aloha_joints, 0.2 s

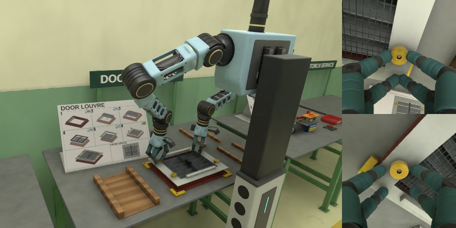R joints 42 10 -105 95 35 -74 -33, 241 46 59, 6 5 -100, -67 74 0, 33, tips 18 -25 131, 19 24 131, -19 24 131, -19 -24 131. L joints 22 71 -82 118 32 -53 -13, 255 292 58, 7 2 -100, -19 98 0, 17, tips 19 17 130, 19 -16 131, -19 -5 127, -19 6 127. Torso joints 893. Base. Camera -606 924 685, 73 -59 -35, -60 -79 9
[0.376, 1.244, -1.427, 2.052, 0.556, -0.925, -0.229, 0.15, 0.019, 0.017, 0.130, 0.019, -0.016, 0.131, -0.019, -0.005, 0.127, -0.019, 0.006, 0.127, 0.738, 0.172, -1.837, 1.651, 0.618, -1.285, -0.574, 0.29, 0.018, -0.025, 0.131, 0.019, 0.024, 0.131, -0.019, 0.024, 0.131, -0.019, -0.024, 0.131, 0.893, 0.000, 0.000, 0.000]

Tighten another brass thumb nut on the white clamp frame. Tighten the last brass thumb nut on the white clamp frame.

[0.456, 1.247, -1.518, 2.045, 0.579, -0.866, -0.653, 0.02, 0.019, -0.002, 0.122, 0.019, 0.012, 0.116, -0.019, 0.011, 0.118, -0.019, -0.011, 0.117, 0.737, 0.171, -1.837, 1.648, 0.618, -1.283, -0.575, 0.30, 0.018, -0.025, 0.131, 0.019, 0.024, 0.131, -0.019, 0.024, 0.131, -0.019, -0.025, 0.131, 0.894, 0.000, 0.000, 0.000]
